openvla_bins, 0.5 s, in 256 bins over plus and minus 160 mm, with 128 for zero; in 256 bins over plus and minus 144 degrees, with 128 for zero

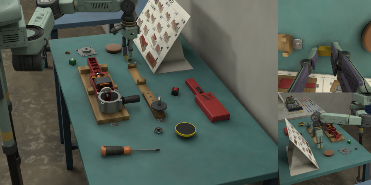R -49 -182 1980, -3 84 55, -38 -52 77, 26. Base. Camera 974, 3 -83 -55

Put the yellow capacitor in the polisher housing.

113 108 98 128 121 123 29 128 128 128
